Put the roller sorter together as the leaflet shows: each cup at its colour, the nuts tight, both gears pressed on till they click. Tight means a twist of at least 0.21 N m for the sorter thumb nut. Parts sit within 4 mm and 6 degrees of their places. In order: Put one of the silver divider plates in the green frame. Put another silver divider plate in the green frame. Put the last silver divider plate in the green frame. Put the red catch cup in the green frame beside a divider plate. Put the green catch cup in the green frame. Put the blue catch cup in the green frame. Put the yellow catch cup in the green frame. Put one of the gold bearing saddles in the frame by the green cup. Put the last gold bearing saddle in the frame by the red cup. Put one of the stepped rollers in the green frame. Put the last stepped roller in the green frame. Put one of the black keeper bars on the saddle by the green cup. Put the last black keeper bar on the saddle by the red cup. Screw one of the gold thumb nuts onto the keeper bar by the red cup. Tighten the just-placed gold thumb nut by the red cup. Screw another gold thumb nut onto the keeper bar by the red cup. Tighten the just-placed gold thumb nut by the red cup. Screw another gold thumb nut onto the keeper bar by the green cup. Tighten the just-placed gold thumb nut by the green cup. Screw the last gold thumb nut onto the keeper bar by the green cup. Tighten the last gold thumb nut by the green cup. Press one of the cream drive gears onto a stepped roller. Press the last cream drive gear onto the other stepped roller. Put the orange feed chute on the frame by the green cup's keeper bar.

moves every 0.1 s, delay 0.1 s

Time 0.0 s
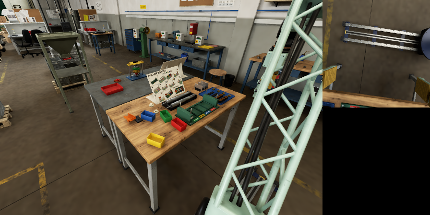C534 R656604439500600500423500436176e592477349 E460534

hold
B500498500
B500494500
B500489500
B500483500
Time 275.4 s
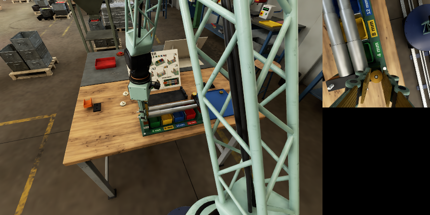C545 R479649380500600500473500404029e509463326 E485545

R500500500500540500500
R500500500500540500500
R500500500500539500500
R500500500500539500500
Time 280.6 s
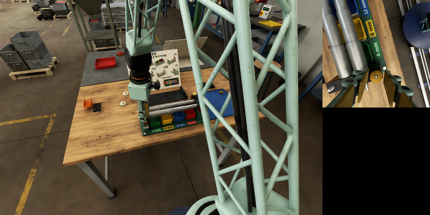C545 R479649380500600500491500400039e509463326 E485545

R500500500500461500500
R500500500500460500500
R500500500500460500500
R500500500500460500500
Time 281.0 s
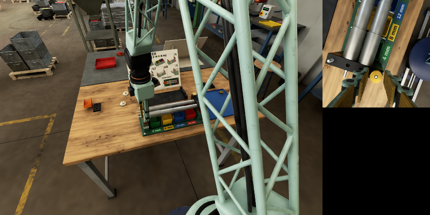C545 R479649380500600500551500414039e509463327 E485545

R500500500500461500500
R500500500500461500500
R500500500500460500500
R500500500500460500500
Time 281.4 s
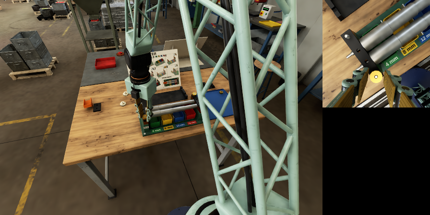C545 R479649380500600500594500467039e509463327 E485545

R500500501500461500500
R500500500500463501481
R500500500500471501500
R500500500500481500500
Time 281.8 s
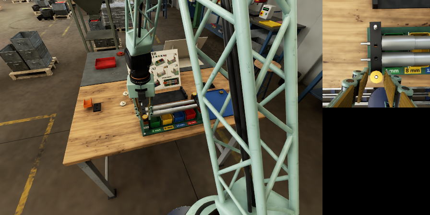C545 R479649380500600500599500516038e509463327 E485545

R500500500500491500500
hold
hold
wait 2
R500500500500510500500
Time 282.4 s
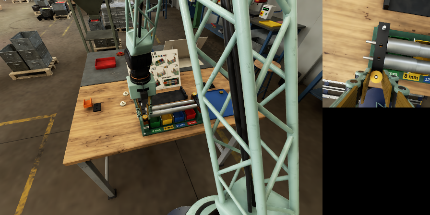C545 R479649380500600500596500528028e509463327 E485545

R500500500500521500500
R500500500500530500500
R500500500500537500500
R500500500500540500500
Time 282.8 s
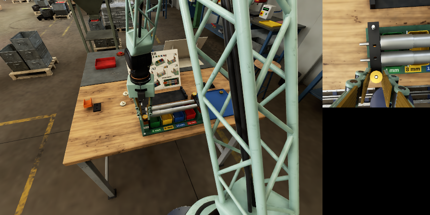C545 R479649380500600500600500492028e509463327 E485545

R500500500500540500500
R500500500500539500500
R500500500500539500500
R500500500500540500500
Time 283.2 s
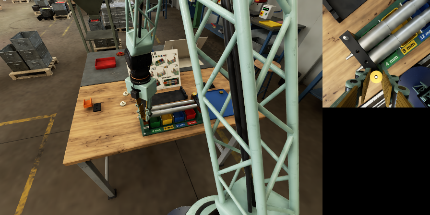C545 R479649380500600500577500436028e509463326 E485545

R500500500500540500500
R500500500500540500500
R500500500500540500500
R500500500500540500500
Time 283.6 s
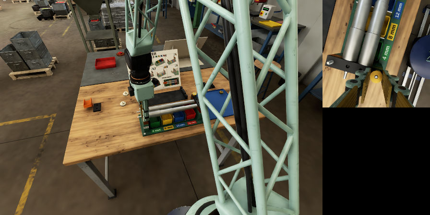C545 R479649380500600500533500405028e509463326 E485545

R500500500500539500500
R500500500500539500500
R500500500500539500500
R500500500500540500500
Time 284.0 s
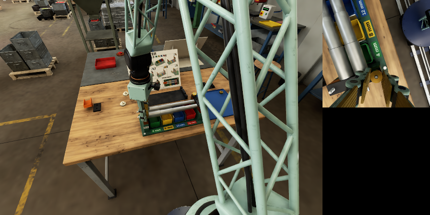C545 R479649380500600500465500406028e509463326 E485545

R500500500500540500500
R500500500500540500500
R500500500500539500500
R500500500500539500500
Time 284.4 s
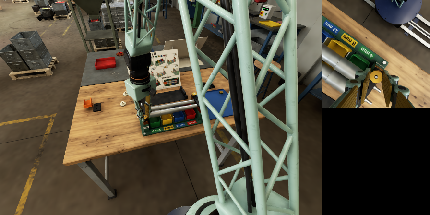C545 R479649380500600500421500438028e509463326 E485545

R500500500500540500500
R500500500500540500500
R500500500500540500500
R500500500500540500500
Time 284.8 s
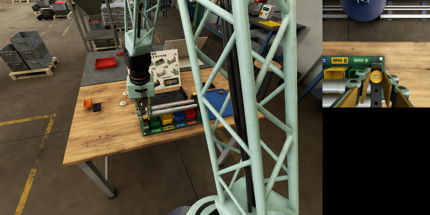C545 R479649380500600500400500503028e509463327 E485545

R500500500500539500500
R500500500500539500500
R500500500500540500500
R500500500500540500500
